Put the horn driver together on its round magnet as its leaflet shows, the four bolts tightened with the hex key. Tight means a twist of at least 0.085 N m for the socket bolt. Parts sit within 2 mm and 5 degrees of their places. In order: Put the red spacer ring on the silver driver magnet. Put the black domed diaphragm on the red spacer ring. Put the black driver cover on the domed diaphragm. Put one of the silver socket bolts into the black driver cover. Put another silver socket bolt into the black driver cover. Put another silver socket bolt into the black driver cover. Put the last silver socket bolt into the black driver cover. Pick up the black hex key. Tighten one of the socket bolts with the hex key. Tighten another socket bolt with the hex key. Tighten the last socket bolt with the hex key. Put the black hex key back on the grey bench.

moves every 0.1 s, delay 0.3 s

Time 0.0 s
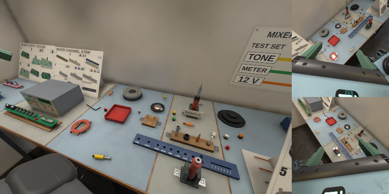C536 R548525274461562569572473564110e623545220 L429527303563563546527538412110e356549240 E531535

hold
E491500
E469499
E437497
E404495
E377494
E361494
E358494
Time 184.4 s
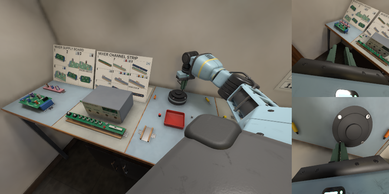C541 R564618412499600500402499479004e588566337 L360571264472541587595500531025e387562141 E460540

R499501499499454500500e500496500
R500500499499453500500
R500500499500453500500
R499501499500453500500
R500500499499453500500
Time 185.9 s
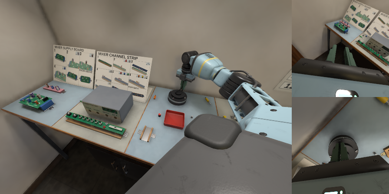C541 R563618411500600499571500430004e588565337 L359572264472541587595500531025e387562141 E460540

hold
R500500500500520500500e501497500
R500500501500540500500
R499500501501547500500
R499500501501547500500
R500500501501548500500
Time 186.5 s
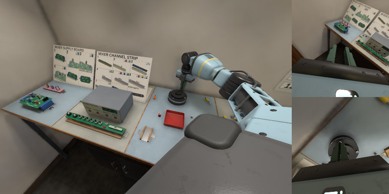C541 R563618411500600500564500423004e589565337 L359572264472541587595500531025e387562141 E460540

R500500501500548500500
R500500501500547500500
R500500501501547500500
R501500501501548500500e501498500
R501500501501547500500
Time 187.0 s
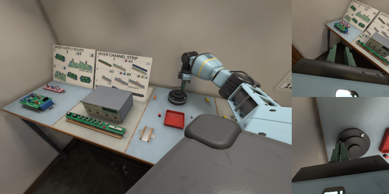C541 R563618411499600500479500402004e588566338 L360571264472541587595500531025e387562141 E460540

R501500501500547500500
R501500501500544500500
R501500500501527500500
R500500500501509500500
hold
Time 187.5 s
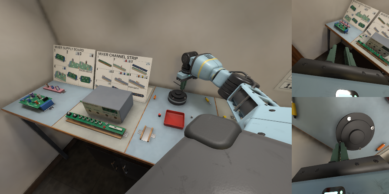C541 R563619412499600500415500448004e587566338 L359571264472541587595500531025e387562141 E460540

hold
R500497500
R500494500500497500500
R500495500500481500500
R499499500499462500500
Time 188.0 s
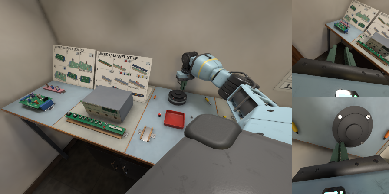C541 R564619412499600501402500478004e588566337 L359572264472541587595500531025e387562141 E460540

R499500500499454500500
R499500499500453500500
R499501499500453500500
R500501499499453500500
R500500499499453500500e502496500
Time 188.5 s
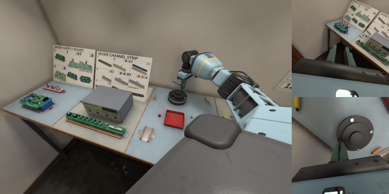C541 R563617412499600500429500430004e587566338 L359572264472541587595500531025e387562141 E460540

R499500499500452500500
R500500499500453500500
R500500498499453500500
R501501498499452500500
R501501499499455500500
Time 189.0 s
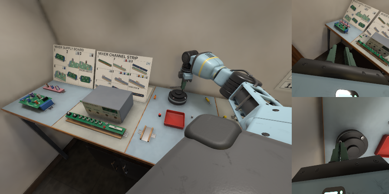C541 R563617411499600500511500401004e589564337 L360571264472541587595500531025e387562141 E460540

R500502500500473500500
R500503500500491500500
R500503500
hold
hold
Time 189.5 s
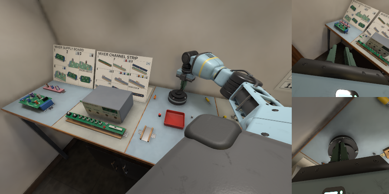C541 R563617410500600500571500430004e589564337 L360571264472541587595500531025e387562141 E460540

hold
R500500500500520500500
R500500501501540500500
R500500501501547500500e500498500
R500500501500547500500
R500500501500547500500
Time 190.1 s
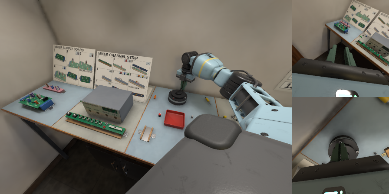C541 R563618410500600499564500423004e589565337 L360571264472541587595500531025e387562141 E460540

R500500501501547500500
R500500501501548500500
R500500501500548500500
R501500501500548500500
R501500501501547500500
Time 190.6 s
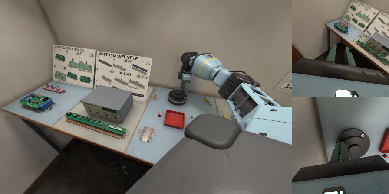C541 R563619411499600500479500402004e588565337 L360572264472541587595500531025e387562141 E460540

R501500501501547500500e501499500
R501500501501544500500
R501500501500528500500
hold
R500500500
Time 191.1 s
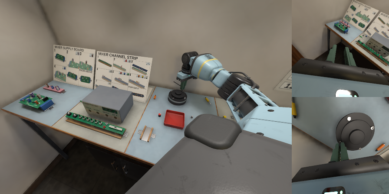C541 R563619412499600500411500455004e588566338 L360571264472541587595500531025e387562141 E460540

hold
hold
R500497500
R500494500500497499500
R499495500500480500500
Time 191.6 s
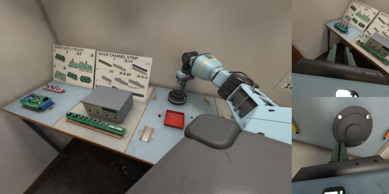C541 R564619412499600500402499478004e587566338 L359571264472541587595500531025e387562141 E460540

R499499500500462500500
R499501500500454500500
R499501499499454500500
R500500499499453500500
R500500499499453500500
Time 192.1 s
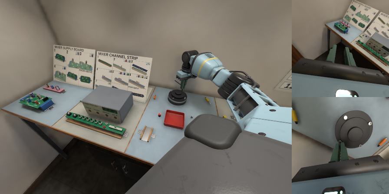C541 R563617412500600501413500450004e588566338 L359571264472541587595500531025e387562141 E460540

R500500499500453500500
R499500499500453500500e503496500
R500500498499452500500
R501500499499453500500
R501501499499452500500
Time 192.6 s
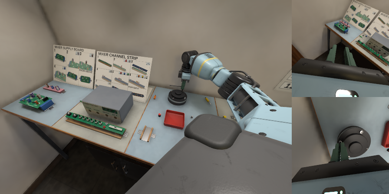C541 R563617411500600500475500403004e588565338 L359571264472541587595500531025e387562141 E460540

R500501499499456500500
R500502499500473500500
R500504500500490501500
hold
R500501500500500500500
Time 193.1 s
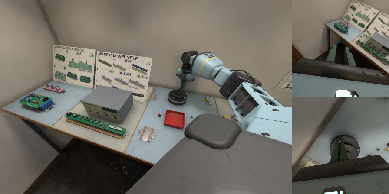C541 R563617411500600499566499425004e588564337 L360571264472541587595500531025e387562141 E460540

hold
hold
R500500500500520500500
R499500501500540500500
R499500501500547500500
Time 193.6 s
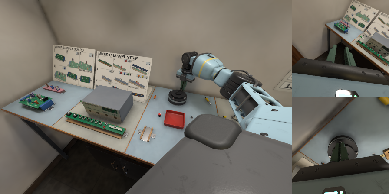C541 R563618410499600499572500431004e589565337 L360571264472541587595500531025e387562141 E460540

R500500501501548500500e501499500
R500500501501547500500
R500500501500547500500
R500501501500547500500
R500501501501547500500
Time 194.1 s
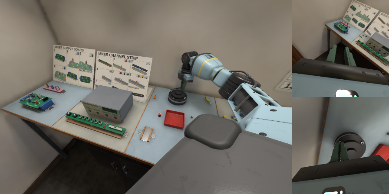C541 R563618411499600500515500401004e588565337 L360571264472541587595500531025e387562141 E460540

R501501501501547500500
R501501501500548500500
R501501501500548500500e499498501
R501501501501544499500
R501500500501527500500
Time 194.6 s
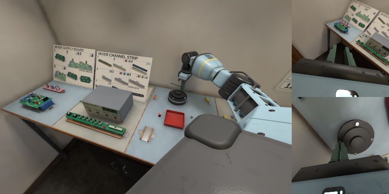C541 R563618411499600501432500427004e588566337 L360571264472541587595500531025e387562141 E460540

hold
R500500500
hold
hold
R500497500
